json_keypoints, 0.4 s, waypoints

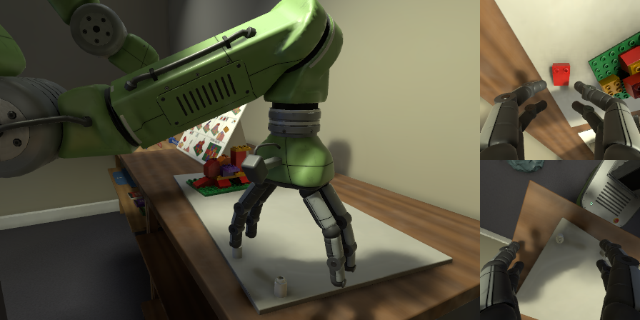R 372 -277 815, 0 0 -100, -52 85 0, 125, tips 18 -71 147, 18 70 147, -18 70 147, -18 -71 147. L 626 143 814, 6 13 -99, -90 44 0, 42, tips 18 29 147, 18 -29 146, -18 -29 146, -18 28 146. Base. Camera 174 -596 1018, 37 90 -23, 93 -38 0
{"right": {"points": [372.2, -277.8, 935.4, 410.1, -339.3, 815.1, 334.3, -215.2, 815.7], "thumb": [18.3, -71.1, 147.0], "index": [18.4, 70.4, 147.1], "middle": [-18.4, 70.0, 147.0], "ring": [-18.4, -70.8, 147.0]}, "left": {"points": [619.0, 128.0, 932.4, 598.3, 157.2, 813.7, 654.0, 129.7, 813.5], "thumb": [18.1, 29.3, 146.6], "index": [18.4, -28.7, 146.5], "middle": [-18.4, -29.0, 146.4], "ring": [-18.4, 28.5, 146.3]}, "base": [0.0, 0.0, 0.000]}

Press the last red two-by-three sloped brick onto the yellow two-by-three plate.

{"right": {"points": [372.0, -277.6, 935.4, 409.5, -337.7, 815.3, 334.8, -216.9, 815.5], "thumb": [18.3, -64.0, 146.4], "index": [18.4, 67.0, 146.5], "middle": [-18.4, 66.6, 146.3], "ring": [-18.4, -67.7, 146.4]}, "left": {"points": [618.5, 127.5, 928.6, 597.7, 156.8, 809.9, 653.7, 129.2, 809.7], "thumb": [18.1, 29.4, 146.6], "index": [18.4, -28.5, 146.5], "middle": [-18.4, -29.1, 146.4], "ring": [-18.4, 28.0, 146.4]}, "base": [0.1, 0.3, 0.000]}
